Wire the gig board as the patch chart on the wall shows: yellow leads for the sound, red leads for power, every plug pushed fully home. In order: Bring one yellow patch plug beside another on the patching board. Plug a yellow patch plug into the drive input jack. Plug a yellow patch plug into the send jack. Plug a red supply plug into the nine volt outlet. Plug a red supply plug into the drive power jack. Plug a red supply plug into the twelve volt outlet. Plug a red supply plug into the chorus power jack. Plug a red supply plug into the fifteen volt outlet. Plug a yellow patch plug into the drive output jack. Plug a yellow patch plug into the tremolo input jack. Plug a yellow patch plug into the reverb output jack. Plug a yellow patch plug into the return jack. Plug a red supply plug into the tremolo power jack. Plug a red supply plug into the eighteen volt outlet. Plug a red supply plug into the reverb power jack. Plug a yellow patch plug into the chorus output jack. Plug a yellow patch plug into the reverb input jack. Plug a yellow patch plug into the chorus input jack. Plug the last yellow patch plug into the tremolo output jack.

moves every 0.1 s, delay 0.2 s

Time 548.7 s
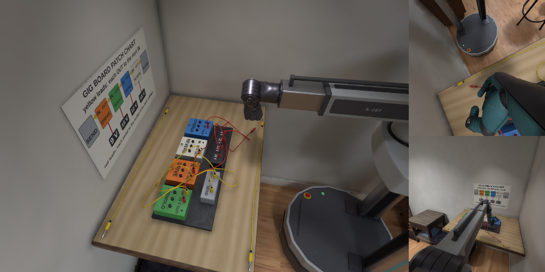C546 R553672468500549587535581454008t518528604i518567605m507536586r491531578l482532570e563625432

R503510508492497494500
R503509506493498494500
R502506504
hold
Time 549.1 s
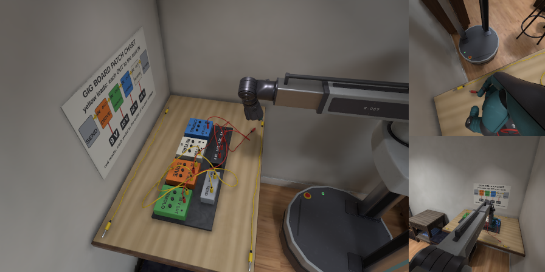C546 R554677470502559581545572447008t518528604i518567605m507536586r491531578l482532570e561627438

hold
R500500501499499500500
R501504504496498497500
R502508506493498495500
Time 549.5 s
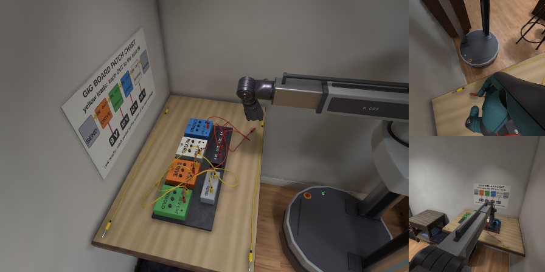C546 R555678471503560580546570445008t518528604i518567605m507536586r491531578l482532570e561628439

R502511507492497494500
R502512507492497495500
R503512507491497495500
R502512506491497494500
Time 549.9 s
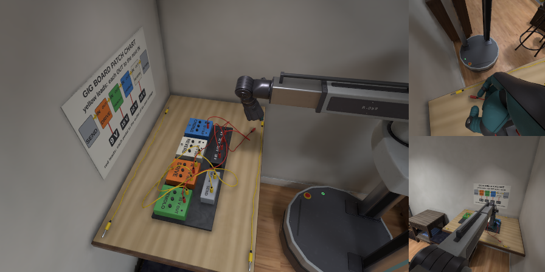C546 R556682473504567574553561441008t518528604i518567605m507536586r491531578l482532570e559631444

R502512506491497494500
R502513506491497495500
R502513506490496496500
R502514506490496495500
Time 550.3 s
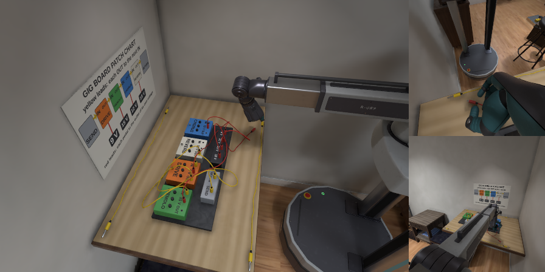C546 R557687475507576565560549437008t518528604i518567605m507536586r491531578l482532570e557635451

R502515505490497495500
R501516504490497496500
R501516503490497496500
R501517504490496495500
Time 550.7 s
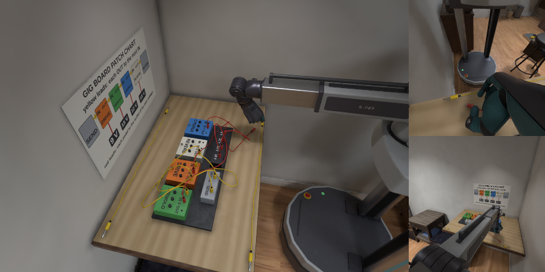C546 R558694476509584554567535434008t518528604i518567605m507536586r491531578l482532570e554640457

R500518503489496496500
R500520501489496497500
R500521500489496497500
R500521501489496497500
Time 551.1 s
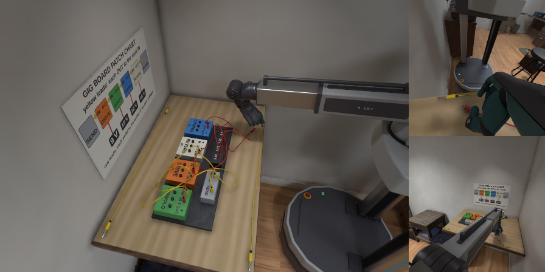C546 R558701477512591541572520434008t518528604i518567605m507536586r491531578l482532570e552648463

R499525501490497497500
R499528501492498497500
R499525501495498497500
R500518501498499498500
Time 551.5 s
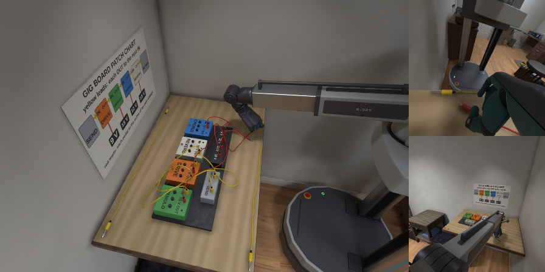C546 R558712476514595528576507436008t518528604i518567605m507536586r491531578l482532570e549658468

R500510500
hold
hold
hold
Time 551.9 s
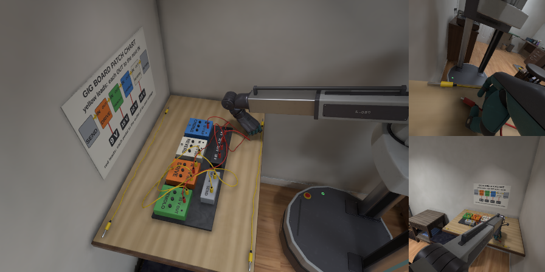C546 R558718476517595525577503436008t518528604i518567605m507536586r491531578l482532570e548663468

hold
R500500501500500499500
R502502503499501497500
R504505505498502496500
R504507506
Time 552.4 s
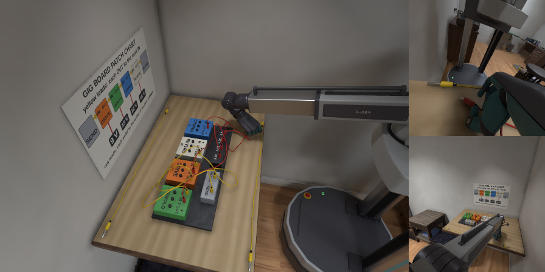C546 R559718476518595525577502436008t518528604i518567605m507536586r491531578l482532570e547664469

R503508505
R503507503
R502506502
R501506501
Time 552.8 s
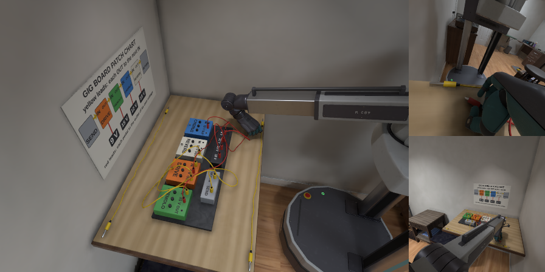C546 R560721478521595523576499435008t518528604i518567605m507536586r491531578l482532570e548667471

R500505501
R499504501
R499504501t500501501i500499501
Rt500502500i500498500r500500499
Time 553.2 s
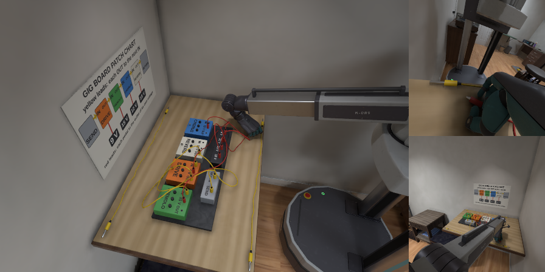C546 R561723478521595523576499435008t518528603i518567604m507536586r491531578l482532570e548668472

Rt500507498i501494498m500499497r500499496l501499498
Rt501512496i502489495m500498496l501499496
Rt501512496i502489495m500498496r500499496l502499496
Rt500508498i501493498m500498496r500499496l502500496
R500502500t498495502i498507504m499501503r500501503l500501502
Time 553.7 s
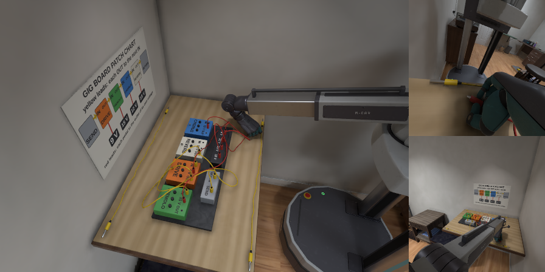C546 R560723478521595523576499435000t519536601i519558601m507535583r492530575l482531567e548669472

R500500501t498493503i498509505m500501503r500501503l500500502
Rt498492504i498510505m500501503
Rt499493503i498508504m500501503l500501502
Ri498507503r500500501l500501502
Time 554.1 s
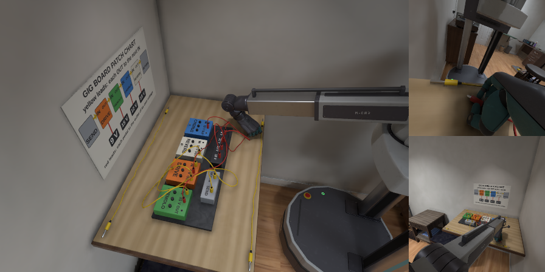C546 R561723478521595523576499435002t517532603i518563604m507535584r492531577l483531568e548668472

Rt500496502l499501502
Rt499495502i498508503l500500502
Rt499494502i498509503l500500502
Ri498509503
R499503500500499501500t500495502
Rt500496501i499506502
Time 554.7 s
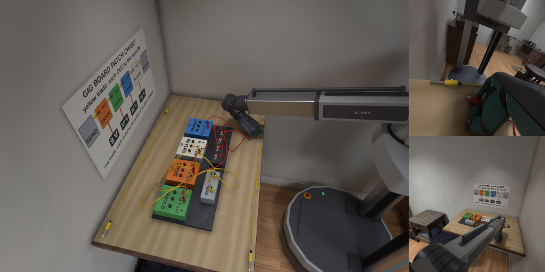C546 R561723478521595523576499435009t517527604i518566605m506536587r492531579l482532570e548668472

Rt500502500i500498500
R500503500t500504500i500496500
hold
Rt500505500i501496500
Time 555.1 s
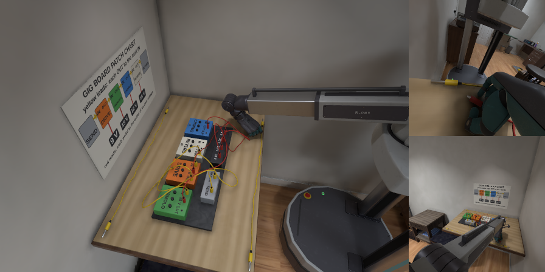C546 R561723478520595523577500436009t517527604i518567605m506536587r492531579l482532570e548668471

Ri501495500
Ri501495499
Rt499504500i500495499
Ri500495499
